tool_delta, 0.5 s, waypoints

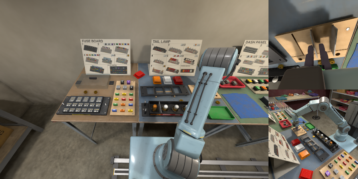R 545 532 491, 0 100 0, 100 0 -2, 15. Base. Camera 575, 0 76 65, 100 0 0

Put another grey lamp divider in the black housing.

R499502507500500500485 B500500500
